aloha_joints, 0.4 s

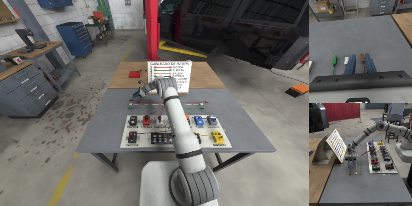R joints -13 64 64 69 60 61, 730 344 910, 0 83 -55, 100 0 0, 24. Torso joints 528. Base. Head 0 46. Camera 5 150 1561, 70 0 -72, 0 -100 0
[-0.232, 1.124, 1.125, 1.201, 1.054, 1.066, 0.22, 0.528, 0.000, 0.000, 0.000, -0.001, 0.801]

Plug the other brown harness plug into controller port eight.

[-0.232, 1.139, 1.119, 1.219, 1.050, 1.054, 0.22, 0.528, 0.000, 0.000, 0.000, -0.001, 0.800]
